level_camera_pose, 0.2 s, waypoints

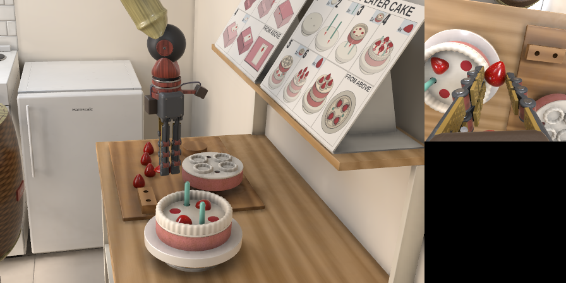R -83 537 1160, 1 100 1, -40 0 92, 33. Base. Camera 1611, 2 38 92, 100 -4 0
R479634540501600501460500592033 B500500500

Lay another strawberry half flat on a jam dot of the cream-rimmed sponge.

R481634528501600499478501598029
